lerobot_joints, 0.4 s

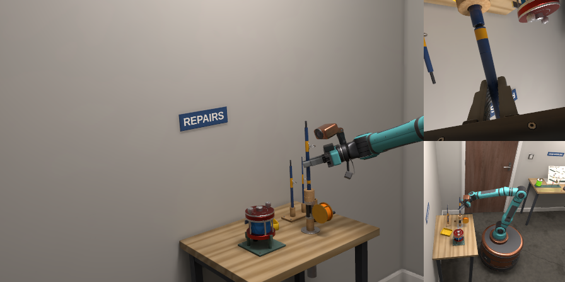R joints 5 -18 129 85 59 -106, 571 142 267, 53 80 -26, -83 55 0, 12. Base. Camera -817 1087 722, 90 -37 -20, -40 -92 -8
{"j1.pos": 5.5, "j2.pos": -17.6, "j3.pos": 128.6, "j4.pos": 84.6, "j5.pos": 58.8, "j6.pos": -105.5, "grip.pos": 11, "forward.pos": 0.0, "left.pos": 0.0, "turn_left.pos": 0.0}

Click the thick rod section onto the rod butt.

{"j1.pos": 5.5, "j2.pos": -17.1, "j3.pos": 129.7, "j4.pos": 85.5, "j5.pos": 58.7, "j6.pos": -107.4, "grip.pos": 0, "forward.pos": -0.1, "left.pos": -0.2, "turn_left.pos": 0.0}
